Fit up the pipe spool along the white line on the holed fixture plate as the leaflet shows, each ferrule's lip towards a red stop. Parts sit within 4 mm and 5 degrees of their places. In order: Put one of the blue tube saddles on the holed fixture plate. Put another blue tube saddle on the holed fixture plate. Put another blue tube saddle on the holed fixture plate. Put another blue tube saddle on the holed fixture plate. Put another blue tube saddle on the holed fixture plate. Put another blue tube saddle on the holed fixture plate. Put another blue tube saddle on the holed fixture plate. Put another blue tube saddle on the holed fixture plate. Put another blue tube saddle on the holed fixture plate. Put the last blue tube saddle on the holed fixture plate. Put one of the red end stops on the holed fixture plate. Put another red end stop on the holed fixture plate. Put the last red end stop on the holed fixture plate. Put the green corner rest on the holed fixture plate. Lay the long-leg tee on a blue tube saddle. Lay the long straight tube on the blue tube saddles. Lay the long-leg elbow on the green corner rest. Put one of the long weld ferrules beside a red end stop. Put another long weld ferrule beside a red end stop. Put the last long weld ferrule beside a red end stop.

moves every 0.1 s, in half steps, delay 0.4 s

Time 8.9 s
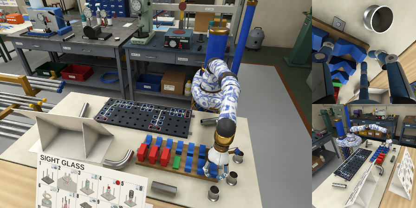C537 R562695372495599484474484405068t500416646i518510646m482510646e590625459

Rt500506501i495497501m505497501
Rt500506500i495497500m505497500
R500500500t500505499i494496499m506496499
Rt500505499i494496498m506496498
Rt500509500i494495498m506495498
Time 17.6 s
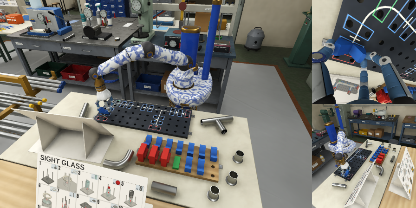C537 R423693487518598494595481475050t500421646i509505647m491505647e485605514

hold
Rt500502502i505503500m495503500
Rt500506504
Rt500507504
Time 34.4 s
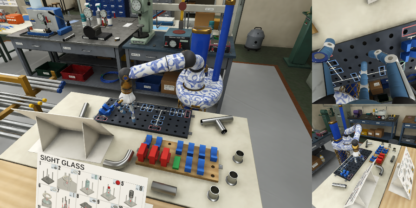C537 R461681466496600502451496587066t500418646i518510647m482510647e546604478

hold
hold
hold
hold
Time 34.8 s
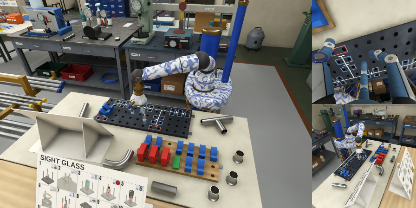C537 R474681463495600502452496587066t500418646i518510647m482510647e556604474

hold
hold
hold
R518498482496516500500
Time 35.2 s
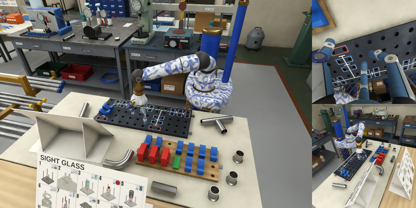C537 R474681463496600502452496587066t500418646i518510647m482510647e555604474

R535498462491532500500
R547498452488538501500
R547500452489538499500
R547498452487536498500
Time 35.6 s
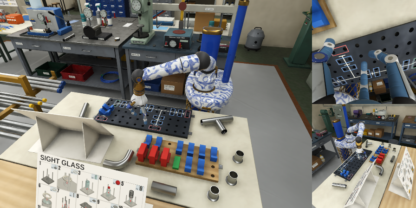C537 R475681461496600501456497590066t500418646i518510647m482510647e557604474

R550500451487536498500
R552500451488536496500e547502488
R554502447488536496500
R558506444489536495500
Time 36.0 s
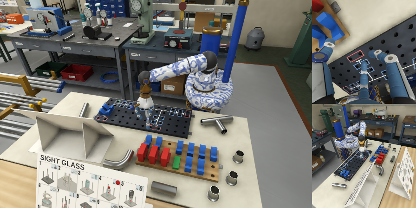C537 R485681451495600494482505598066t500418646i518510647m482510647e566602472

R558508444489536495500
R548518450491530495500
R534526461493520496500
R518520478495510497500
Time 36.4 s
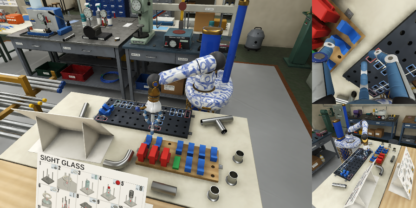C537 R496682439495599488509513599066t500418646i518510647m482510647e576603470

hold
hold
R500500500500500500500
hold
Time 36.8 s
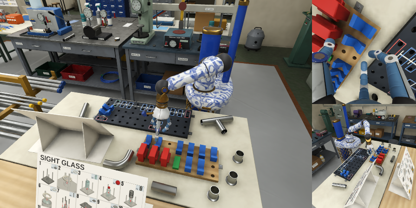C537 R504686431496599483526517595066t500418646i518510647m482510647e581604468

Rt500498500
R497506501
R496512500501500498500
R496520498
R497524496
